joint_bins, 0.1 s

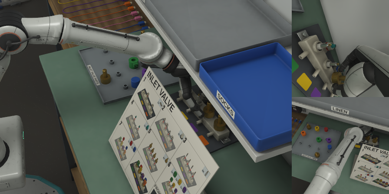R joints 1 26 87 -49 25 -5, 820 -96 66, 21 -57 -79, 95 32 2, 24, tips 21 35 176, 22 99 178, 9 61 104, -14 57 92, -31 56 83. Torso joints 320. Base. Camera 407 -1131 1130, 14 72 -68, 98 -22 -3

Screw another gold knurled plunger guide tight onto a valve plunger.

128 128 128 128 128 128 36 128 129 128 128 127 128 128 128 128 128 128 128 128 128 128 128 128 128 128
